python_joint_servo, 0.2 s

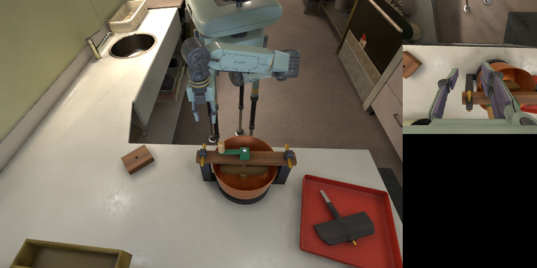R joints -17 124 66 86 56 112 114, 581 -266 1124, 1 0 -100, 30 95 1, 48. Torso joints 586. Base. Camera 1110 -326 1672, -63 4 -77, 21 97 -12
arm.servo_j([-0.297, 2.162, 1.153, 1.507, 0.972, 1.955, 1.992])
arm.gripper.move(0.048)
torso.move(0.586)
base.move(0.000, 0.000, 0.000)

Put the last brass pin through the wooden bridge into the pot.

arm.servo_j([-0.300, 2.159, 1.143, 1.517, 0.962, 1.960, 1.978])
arm.gripper.move(0.060)
torso.move(0.587)
